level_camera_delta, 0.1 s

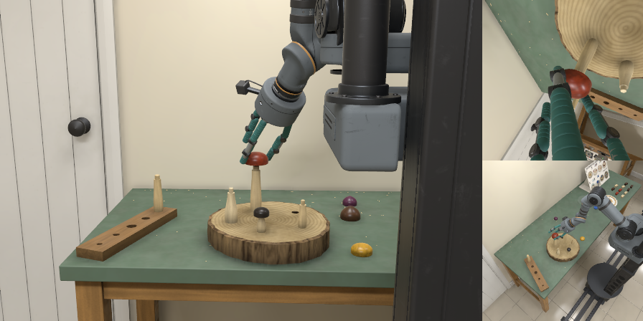R 30 255 1243, -33 77 55, 39 64 -66, 66. Base. Camera 1274, 0 22 98, 100 0 0

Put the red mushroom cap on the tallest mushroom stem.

R500504501500500500460
